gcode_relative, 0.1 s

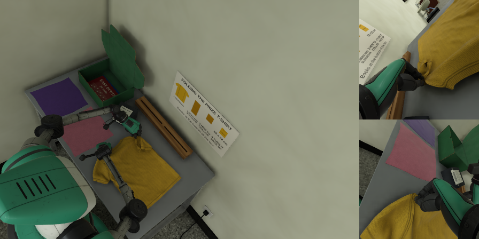R 358 250 41, 5 -17 -98, 39 91 -14, 0, tips 20 50 121, 15 61 126, 3 51 124, -13 49 122, -28 51 110. L 578 257 46, 25 -12 -96, -26 95 -19, 0, tips 15 -41 126, 21 -54 127, 2 -51 126, -13 -47 121, -27 -49 109. Base. Camera 7 -356 1534, 48 30 -82, 74 -64 19

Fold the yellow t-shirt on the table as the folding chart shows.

T1 G91 G1 X0.2 Y2.6 Z-1.4
T2 G91 G1 X0.0 Y2.8 Z-1.2
